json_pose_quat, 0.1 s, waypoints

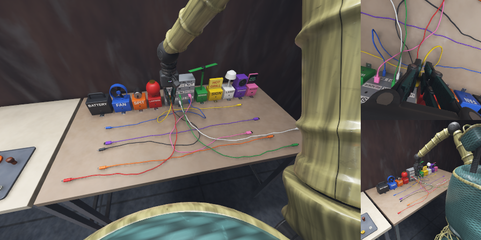R 729 -99 153, 4 1 -100, 2 100 1, 11. Base. Head -13 44. Camera 129 -18 590, 70 -16 -70, -22 -98 0
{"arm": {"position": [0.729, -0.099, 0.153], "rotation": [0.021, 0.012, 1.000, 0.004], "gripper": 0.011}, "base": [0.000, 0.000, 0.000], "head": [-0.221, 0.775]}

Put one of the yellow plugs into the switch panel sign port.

{"arm": {"position": [0.753, -0.118, 0.135], "rotation": [0.021, 0.004, 1.000, 0.001], "gripper": 0.000}, "head": [-0.221, 0.772]}
